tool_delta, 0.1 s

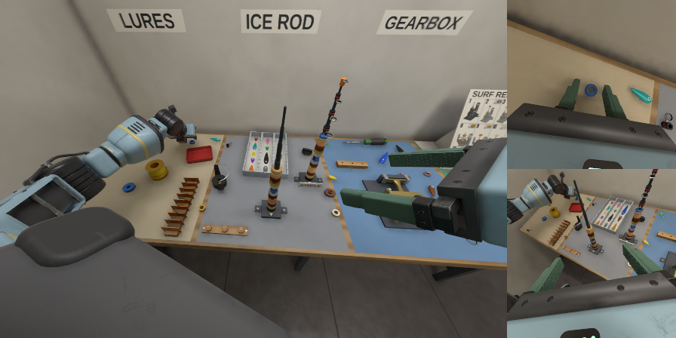R 169 172 153, -44 63 64, 82 0 57, 110. L -301 469 663, -4 75 66, 100 -1 7, 42. Base. Head 26 46. Camera 505, 0 72 70, 100 0 0

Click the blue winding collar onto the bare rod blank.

R500500500 L493500514501504501500 B500500500
